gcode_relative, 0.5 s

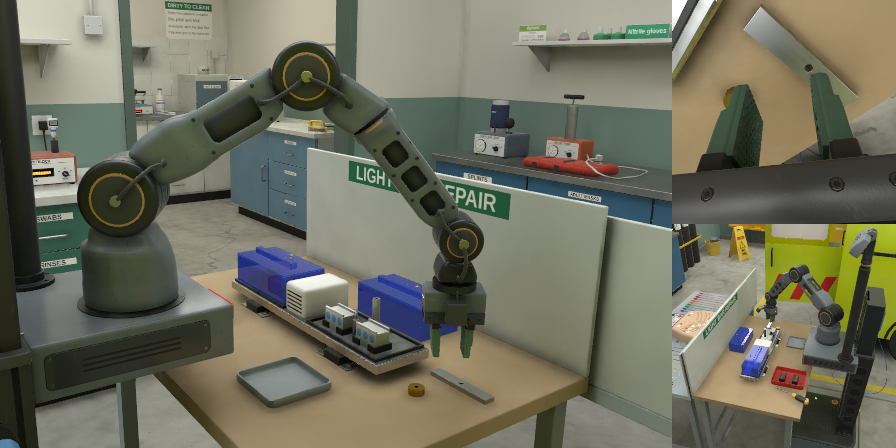R 496 -251 70, 2 3 -100, 79 -61 0, 38. Base. Camera -241 -951 513, 57 79 -23, 81 -58 2

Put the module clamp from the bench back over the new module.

G91 G1 X10.4 Y-25.0 Z-24.7 A-1.5 B0.9 C32.8 S37.5
